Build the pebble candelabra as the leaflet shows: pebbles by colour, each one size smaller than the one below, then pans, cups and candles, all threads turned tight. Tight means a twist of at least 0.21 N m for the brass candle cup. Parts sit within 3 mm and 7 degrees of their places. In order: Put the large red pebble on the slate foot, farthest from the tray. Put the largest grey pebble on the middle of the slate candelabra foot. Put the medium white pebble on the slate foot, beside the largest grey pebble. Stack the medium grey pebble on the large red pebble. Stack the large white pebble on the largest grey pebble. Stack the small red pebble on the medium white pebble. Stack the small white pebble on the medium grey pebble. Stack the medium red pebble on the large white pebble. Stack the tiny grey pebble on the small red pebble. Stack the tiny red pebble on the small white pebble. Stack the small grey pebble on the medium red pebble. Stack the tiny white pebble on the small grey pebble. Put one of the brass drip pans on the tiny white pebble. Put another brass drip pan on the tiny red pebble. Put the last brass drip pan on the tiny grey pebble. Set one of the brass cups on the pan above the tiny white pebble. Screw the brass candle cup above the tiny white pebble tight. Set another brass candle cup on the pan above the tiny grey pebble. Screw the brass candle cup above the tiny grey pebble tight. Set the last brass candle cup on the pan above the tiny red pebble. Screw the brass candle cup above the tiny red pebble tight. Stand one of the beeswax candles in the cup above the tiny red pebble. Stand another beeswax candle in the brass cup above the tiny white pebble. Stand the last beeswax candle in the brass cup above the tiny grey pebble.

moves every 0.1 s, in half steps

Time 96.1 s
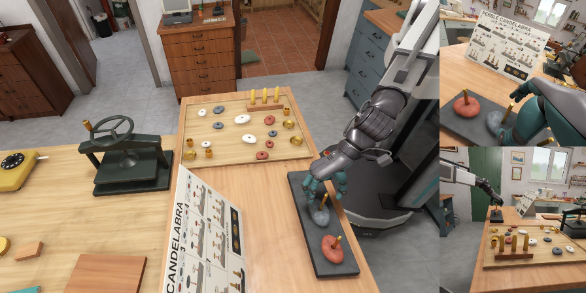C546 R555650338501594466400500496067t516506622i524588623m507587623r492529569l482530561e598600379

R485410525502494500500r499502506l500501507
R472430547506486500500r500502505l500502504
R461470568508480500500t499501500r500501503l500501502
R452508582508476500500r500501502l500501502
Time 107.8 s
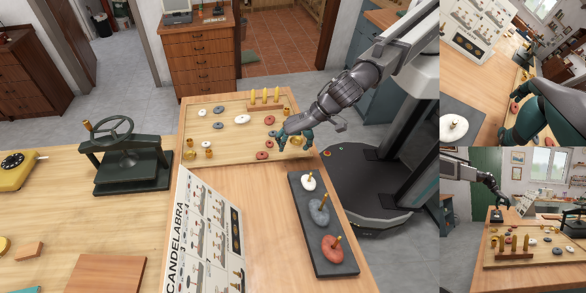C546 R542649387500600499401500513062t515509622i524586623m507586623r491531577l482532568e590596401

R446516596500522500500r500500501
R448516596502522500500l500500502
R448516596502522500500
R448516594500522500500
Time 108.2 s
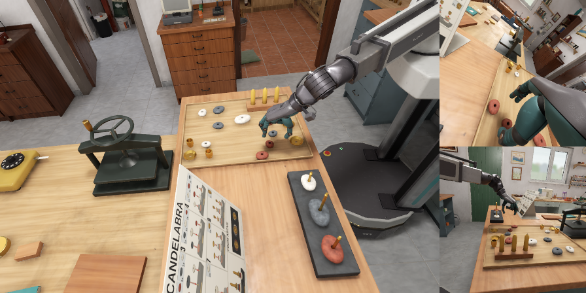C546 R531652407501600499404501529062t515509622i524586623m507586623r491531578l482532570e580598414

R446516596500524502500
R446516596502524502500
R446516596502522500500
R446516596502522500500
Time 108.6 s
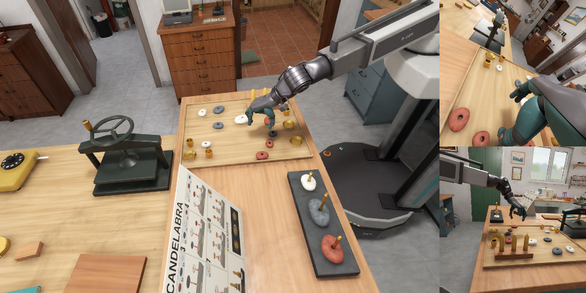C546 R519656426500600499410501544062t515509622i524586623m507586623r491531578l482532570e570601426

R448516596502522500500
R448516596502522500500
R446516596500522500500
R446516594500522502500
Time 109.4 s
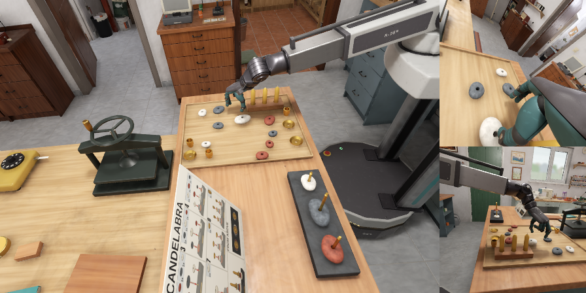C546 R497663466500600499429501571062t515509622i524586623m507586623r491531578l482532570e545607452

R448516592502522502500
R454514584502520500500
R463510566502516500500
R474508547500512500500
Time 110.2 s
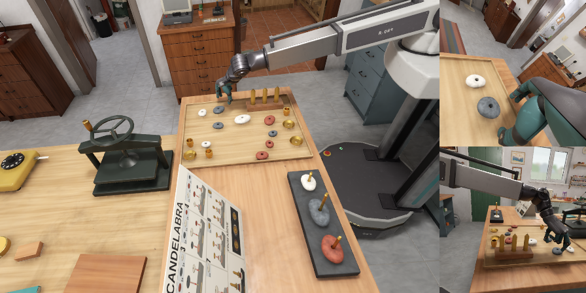C546 R486666485500600499442501581062t515509622i524586623m507586623r491531578l482532570e530611467

hold
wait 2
R476514489500496500500
R457530478502494502500
R461544478
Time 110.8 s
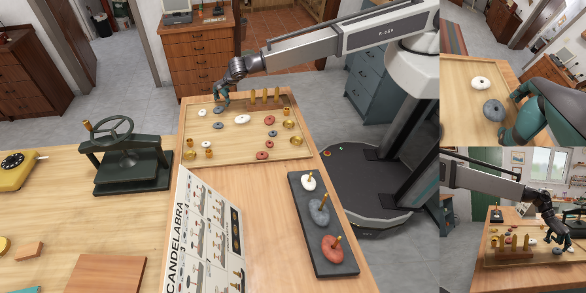C546 R482669483500600500440500580062t515509622i524586623m507586623r491531578l482532570e526614465

R479546487500498500500
R490536496
R498524500
R500510502
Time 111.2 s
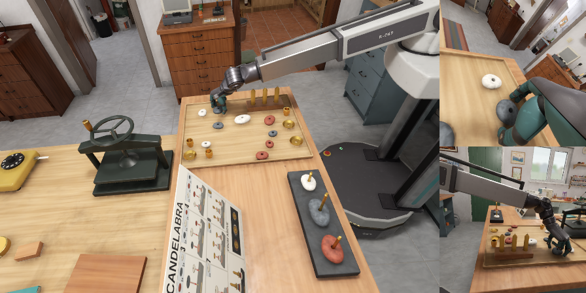C546 R479676481500600500439500579062t515509622i524586623m507586623r491531578l482532570e523621463

R500502502
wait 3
Rt500503500i500498500m500496500
Rt500506500i500494500m500493500
Rt500509500i500491500m500490500
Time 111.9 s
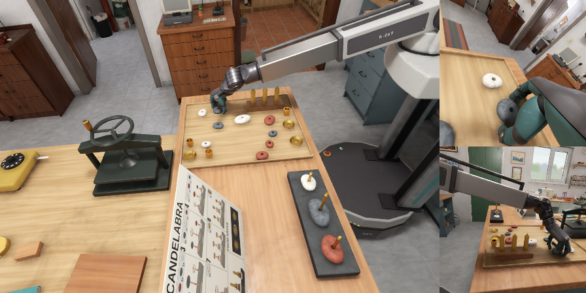C546 R479677481500600500439500579057t515511622i524584623m507582623r491531578l482532570e523621463

Rt500510500i500490500m500489500
Ri500491500m500494500
Rt500499501i500498500m500499500
Rt500504499i499494499m500495498r500500498l501500500
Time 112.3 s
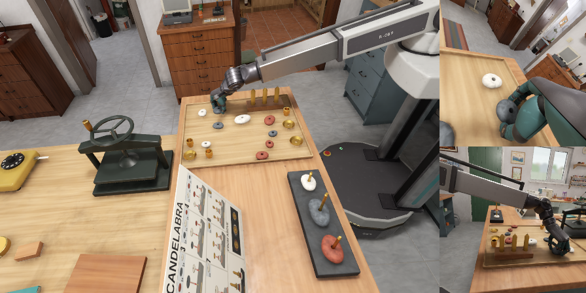C546 R479677481500600500439500579044t515516623i524576623m507575623r491531578l482532570e523621463

Rt501515496i498490498m499490496r500499496l501499496
Rt502524493i498487498m499487496l502499496
Rr500499496l502499496
R500486500t502526493i499485498m500486497r500499496l502500496
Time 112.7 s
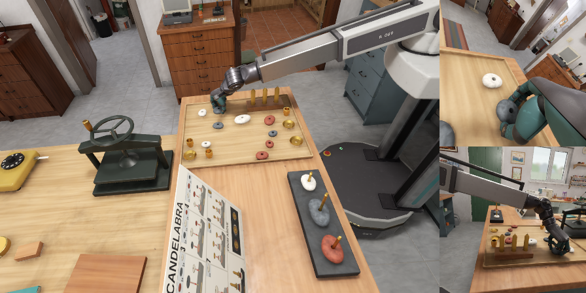C546 R479677481500600500439500579041t515518622i523575623m506573622r492530574l483531565e523621463

R502464498t502525493r500499496l501499496
R509448476500496500500r500499496l501499496
R519450441500490500500r500499496l500499496
R526454413500486500500
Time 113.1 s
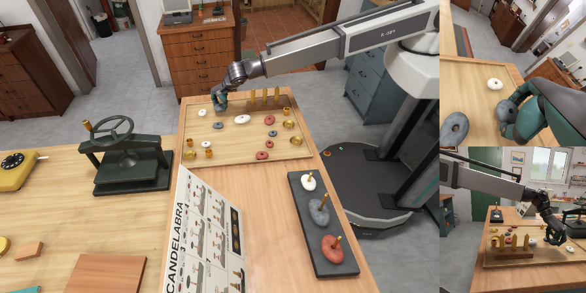C546 R482667472500600500435500576041t515517622i524574623m506572623r492529570l484530560e526613458

R528458403500486500500r500499496
R528460403500486500500r500499496l500501498
R528460403498484500500
R530462403498484498500
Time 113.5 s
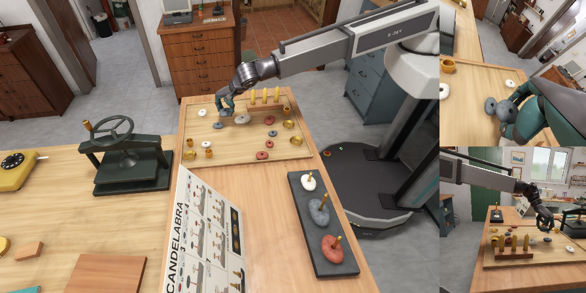C546 R488659451499600500427499569041t515517622i524574623m506572623r492528566l483531557e534606442

R531462401498484498500r500500497
R528460403498486500500
R530460403500486500500
R530462403500484500500
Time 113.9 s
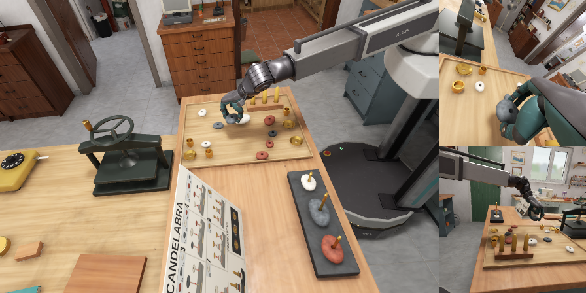C546 R495650429499600501420499560041t515517622i524574623m506572623r492528565l483531557e542599426

R533464401498484500500
R534468403498486498500
R537470402498484498500
R537472402498484500500
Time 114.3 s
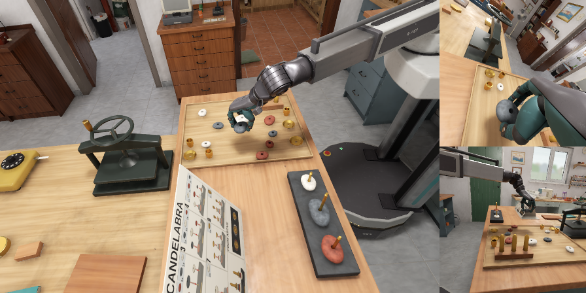C546 R501645411500600500415500552041t515517622i524574623m506572623r492528565l483531557e549593411

R539476402500484500500
R543480402500484500500
R545482400498484500500
R545486400498484500500
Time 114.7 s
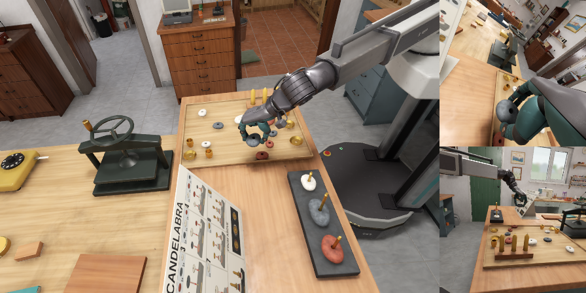C546 R512640386499600500409499541041t515517622i524574623m506572623r492528565l483531557e558589395

R547490402498484498500
R548494404498484498500
R550496406500484500500
R552500406500484500500
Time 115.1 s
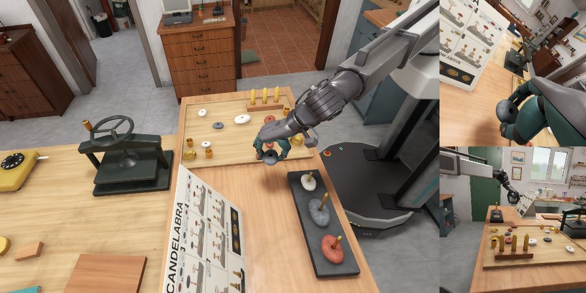C546 R523639365499600501404499529041t515517622i524574623m506572623r492528565l483531557e568588380

R554502406498482500500
R556506406498482498500
R556508408498484498500
R556510408498484500500
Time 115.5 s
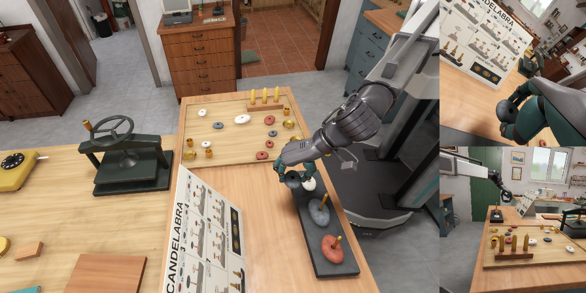C546 R535640345500600500402500517041t515517622i524574623m506572623r492528565l483531557e578589365

R556510408498484500500
R556508408500484500500
R556508408500484498500
R556508410498484498500
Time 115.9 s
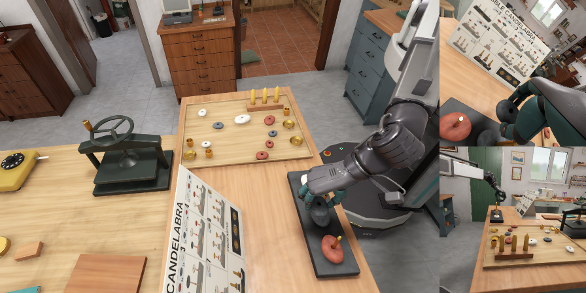C546 R547643325500600501400500506041t515517622i524574623m506572623r492528565l483531557e588591350

R554508414498484500500
R545508428498486500500
R535506446498490500500
R520506467
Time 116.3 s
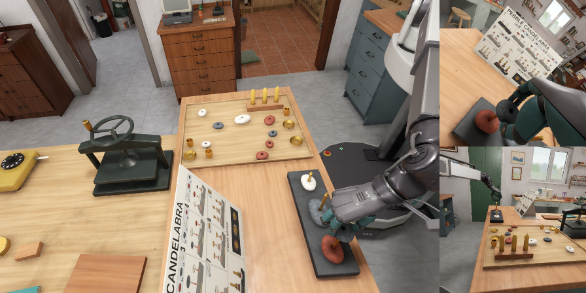C546 R556645310499600500400499497041t515517622i524574623m506572623r492528565l483531557e596593338

R507508486500498498500
R500506498500498498500
hold
R500500504
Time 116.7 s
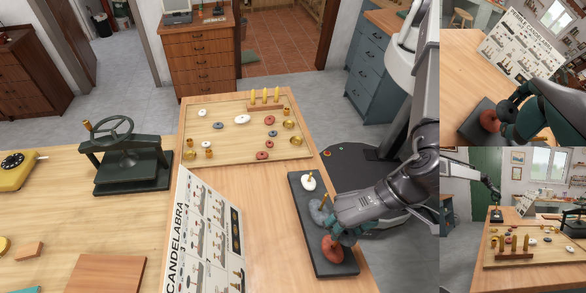C546 R557646309500600500400500496041t515517622i524574623m506572623r492528565l483531557e597594336

hold
hold
Rt501526493r500501498
hold
hold
